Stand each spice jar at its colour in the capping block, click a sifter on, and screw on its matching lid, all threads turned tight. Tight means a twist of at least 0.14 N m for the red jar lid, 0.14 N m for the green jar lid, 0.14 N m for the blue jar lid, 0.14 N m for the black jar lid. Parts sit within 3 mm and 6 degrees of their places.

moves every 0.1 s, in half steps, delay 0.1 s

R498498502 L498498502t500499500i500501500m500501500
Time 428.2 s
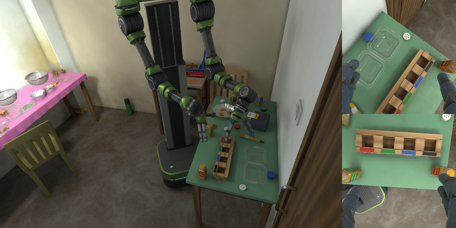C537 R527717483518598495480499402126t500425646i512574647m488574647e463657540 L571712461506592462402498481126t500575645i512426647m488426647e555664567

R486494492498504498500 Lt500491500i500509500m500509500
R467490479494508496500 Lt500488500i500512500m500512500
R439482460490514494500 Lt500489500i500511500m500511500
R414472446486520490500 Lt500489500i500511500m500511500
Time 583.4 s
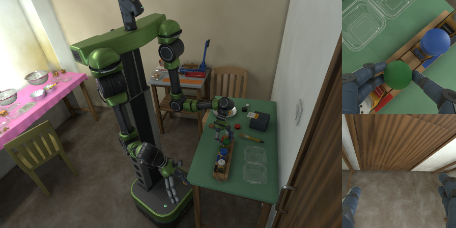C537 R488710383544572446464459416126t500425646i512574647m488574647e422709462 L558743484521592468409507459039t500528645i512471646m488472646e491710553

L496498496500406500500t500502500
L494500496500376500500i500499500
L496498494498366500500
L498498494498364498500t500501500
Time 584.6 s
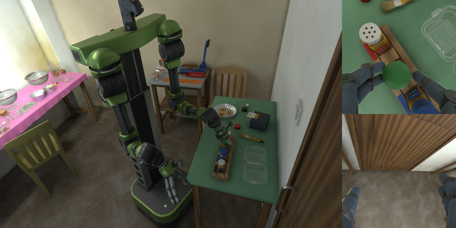C537 R488710383544572446464459416126t500425646i512574647m488574647e422709462 L559743483530592524551506414045t500532645i512469646m488469646e488710556

hold
L500500502502502502500t500499500i500502500m500502500
L500500502502504502500t500496500i500505500m500504500
L500500504502508502500
L498500504500516500500t500496500i500500501m500504500
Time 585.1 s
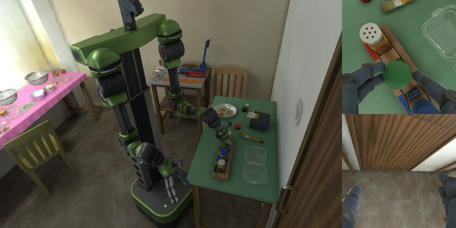C537 R488710383544572446464459416126t500425646i512574647m488574647e422709462 L559743483529592524550507414043t500531645i512470647m488471646e488710555

L496500506500550500500t500499501i500498500m500504501
L496500506500588502500t500499500i500503499m500501500
L496498508500618502500t500495499i500507498m500504499
L498498508498630500500t500490497i500509498m500506498
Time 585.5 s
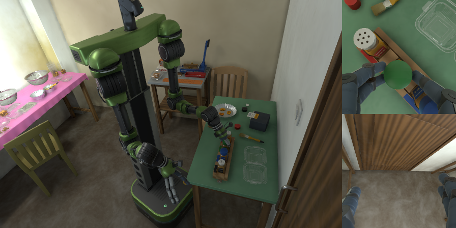C537 R488710383544572446464459416126t500425646i512574647m488574647e422709462 L558743484534593517527508404040t500529646i512471647m488473647e485710559

L498498508498634500500t500489497m500507498
L500498506496636500500t500489497i500508498
L502498506498640500500m500507498
L504498506498638502500
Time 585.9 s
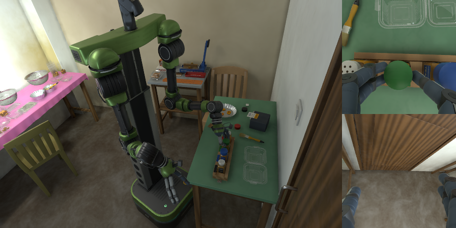C537 R488710383544572446464459416126t500425646i512574647m488574647e422709462 L558744484534593485443508418037t500527645i512473646m488474646e484710558

L502496506498604502500i500509498
L500496504498558502500
hold
hold
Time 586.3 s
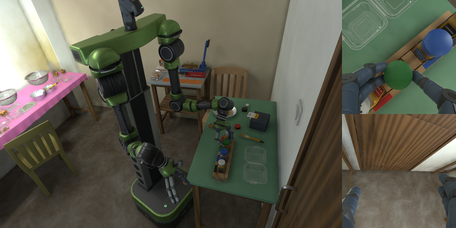C537 R489710383544572446464459416126t500425646i512574647m488574647e422709462 L558744484520592468408506460036t500527645i512473646m488474646e491710553

hold
hold
Lt500492498i500507499m500506499
L500498500500496500500t500496499i500503499m500503499
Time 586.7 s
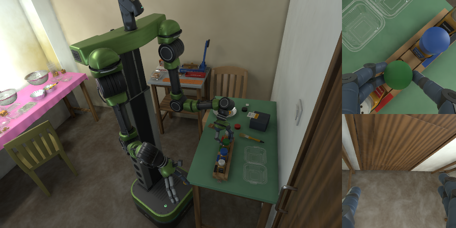C537 R488710383544572446464459416126t500425646i512574647m488574647e422709462 L558743484520593468408506461036t500527645i512473646m488474646e491710553

L500498500500494500500t500501500i500499500m500499500
L498498500500484500500t500502500i500498500m500498500
L496498500500448500500t500503500i500498500m500497500
L496498498502406500500i500498500m500498500
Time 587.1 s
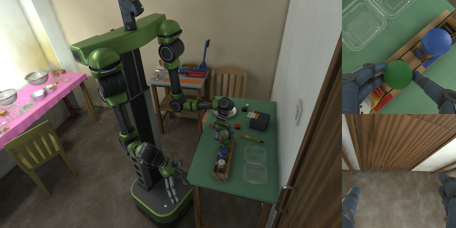C537 R488710383544572446464459416126t500425646i512574647m488574647e422709462 L558743484521593469410506458040t500529645i512472646m488473646e491710553

L494500496500376500500
L496498494500364498500
L498498492498364498500
L500498492498366496500m500499500
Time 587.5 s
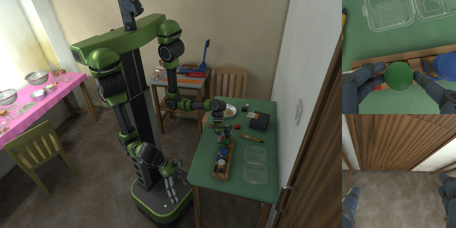C537 R488710383544572446464459416126t500425646i512574647m488574647e422709462 L558744484535593489452508413043t500531645i512470646m488471646e483709559

L502498492498368496500
L504498492498370496500
L502496494498402496500t500501500
L500496496498444498500
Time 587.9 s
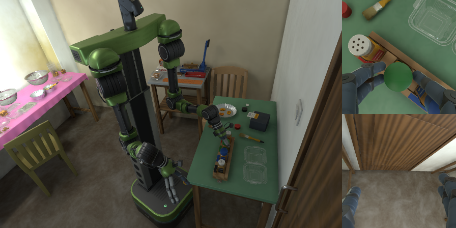C537 R488710383544572446464459416126t500425646i512574647m488574647e422709462 L559744483532592521537508407044t500531645i512470646m488470646e487710556

L498496500498480498500
hold
hold
L500500502
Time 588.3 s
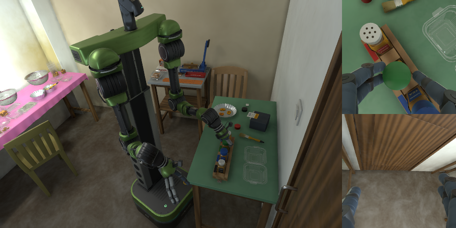C537 R488710383544572446464459416126t500425646i512574647m488574647e422709462 L559743483529592525551507414045t500532645i512470646m488469646e488710555

L500500502t500499500i500502500m500502500
L500500502500502500500t500496500i500505500m500504500
L498500502500504500500
L498500502498506500500t500496500i500505500m500504500
L498500502498510500500t500496500i500499500m500499500
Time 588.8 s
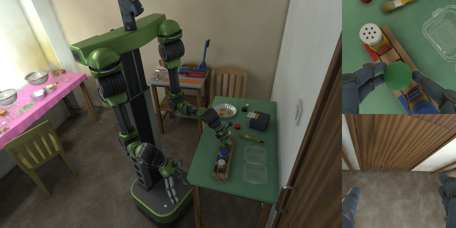C537 R488710383544572446464459416126t500425646i512574647m488574647e422709462 L559743483530592525550507414040t500529645i512472647m488472646e488710555

L496500504500542500500t500498500i500502500m500501500
L494502506500582502500t500494499i500506499m500505499
L494500510500614502500t500491497i500511497m500509498
L496500510498628500500
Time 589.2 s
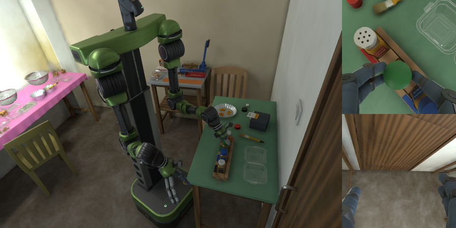C537 R488710383544572446464459416126t500425646i512574647m488574647e422709462 L558744483533593518530508405038t500527645i512472647m488472646e485710559

L498500508498634500500t500490498i500510498m500508499
L500498506498636500500t500490498m500507499
L502498506498638500500
L502500506498640500500t500489497
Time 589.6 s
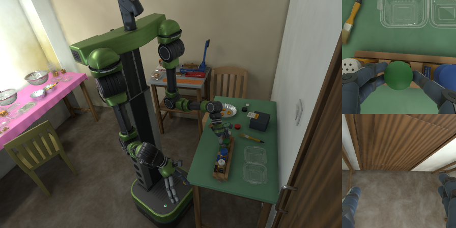C537 R488710383544572446464459416126t500425646i512574647m488574647e422709462 L558744484534593486447507416036t500527645i512474646m488474646e483710558

L502498504496612500500
L500498504498568502500
hold
hold
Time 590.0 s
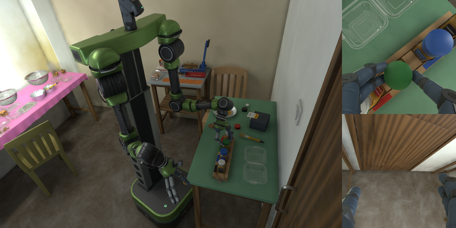C537 R489710383544572446464459416126t500425646i512574647m488574647e422709462 L558744485521592468409506459036t500527645i512473647m488474646e490710553

hold
L498498500t500491498i500509498
L498498500500498500500t500495499i500504499m500503499
L498498500500496500500t500501500i500499500m500499500
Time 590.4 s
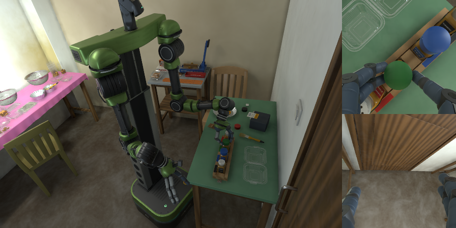C537 R488710383544572446464459416126t500425646i512574647m488574647e422709462 L558744485520593468408506461036t500527645i512473647m488474646e491710553

L498498500500494500500t500502500i500498500m500498500
L498498500500484500500t500503500i500497500m500497500
L498500498500448500500
L496500496500406498500
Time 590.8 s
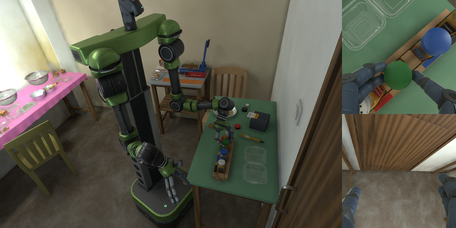C537 R488710383544572446464459416126t500425646i512574647m488574647e422709462 L558744484521593469410506458041t500529645i512471647m488472646e491710553

L494500496500376498500t500501500i500499500m500499500
L496496494500364498500t500501500i500499500m500499500
L498496494498364498500t500501500
L500496492498366498500
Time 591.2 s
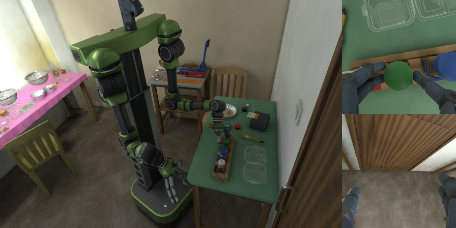C537 R488710383544572446464459416126t500425646i512574647m488574647e422709462 L558744484535593489452508413044t500531645i512470647m488470646e482709559

L502498492496368496500
L504498490496370496500
L502498494496402496500t500501500
L500496496498444498500
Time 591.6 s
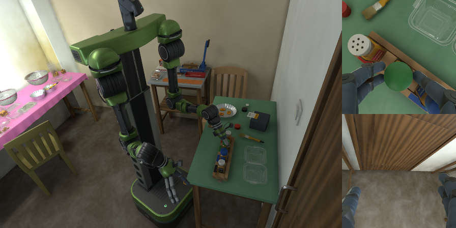C537 R488710383544572446464459416126t500425646i512574647m488574647e422709462 L559744484533593518528508404045t500531645i512469647m488470646e485710559

hold
L498498502
hold
Lt500498500i500503500m500502500
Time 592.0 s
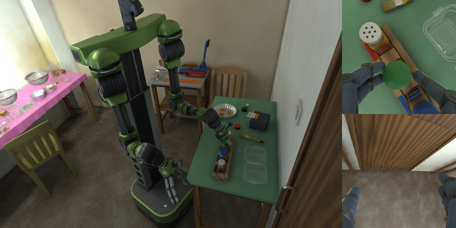C537 R488710383544572446464459416126t500425646i512574647m488574647e422709462 L559744483529593525551507414046t500532645i512469647m488469646e488710555

L500498502500502500500t500496500i500505500m500505500
L500498502500504500500i500505500
L498498502500506498500t500496500i500500499m500505500
L498498502498512498500t500499500m500499500
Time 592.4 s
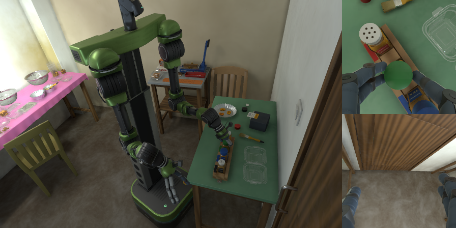C537 R488710383544572446464459416126t500425646i512574647m488574647e422709462 L559743483529593524550507414040t500529645i512472647m488473646e488710555

L496500504500542500500t500495499i500505499m500504499
L496500508500582500500t500489497i500511498m500509498
L496500510500614500500t500484495i500516497m500514496
L496500510498628500500
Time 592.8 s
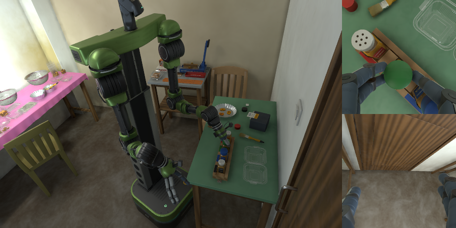C537 R488710383544572446464459416126t500425646i512574647m488574647e422709462 L558744484536593512513508401036t500527645i512473646m488474646e483709561

L498498508498634500500t500484495m500513497
L500498506498636500500m500512497
L502498506498638500500
L502498506498640500500
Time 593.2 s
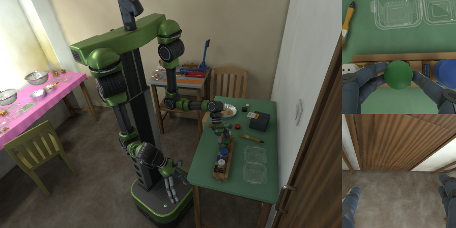C537 R488710383544572446464459416126t500425646i512574647m488574647e422709462 L558744484535593486447507416036t500527645i512474646m488475646e481709560

L502498506500612500500
L500496504500568502500
hold
hold
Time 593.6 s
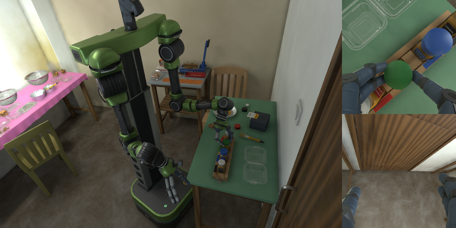C537 R489710383544572446464459416126t500425646i512574647m488574647e422709462 L558744485521592468409506459036t500527645i512473646m488475646e490710554

hold
L498498500m500511497
Lt500493498i500507498m500505499
Lt500501500i500500501m500500501
Lt500502500i500498500m500498500
Lt500503500i500498500m500497500
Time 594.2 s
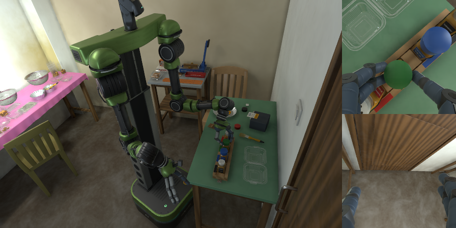C537 R488710383544572446464459416126t500425646i512574647m488574647e422709462 L558744485520592468409506460037t500527645i512472647m488474646e491710553

Lt500503500i500497499m500496499
Lt500503500m500497500
Lt500501500m500498500
hold
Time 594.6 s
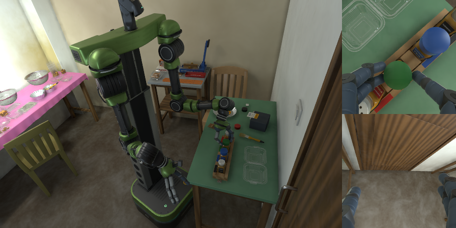C537 R488710383544572446464459416126t500425646i512574647m488574647e422709462 L558744484520592468408506461044t500531645i512469646m488470646e491710553

hold
L498498502
R498492502e500492500 L498490502t500501500i500499500m500498500e500492500
R498478502e500480500 L500478502e500480500
R498462502e500464498 L500462502t500502500e500464500
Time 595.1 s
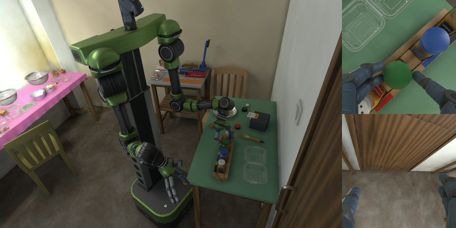C537 R488710383544572446464459416126t500425646i512574647m488574647e422709462 L558743484520593468408506461046t500531645i512468646m488469646e491710553

R498448502e502454496 L500448502t500502501e502454498
R498438502e504448494 L498438500e502450498
R500436500e504448492 L498438500e502448498
R500442500e504448496 L498442500e502448500
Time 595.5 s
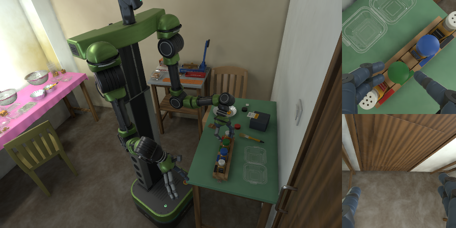C537 R488701383544572446464459416126t500425646i512574647m488574647e422702461 L558734485520593468408506461049t500534645i512468646m488468646e491703553

R500446500e502448498 L498446502e500448500
R498448502e500448500 L500448502e500448500
R498446502e500448500 L498448502e500448500
R498446502e500448500 L498448502e500448500
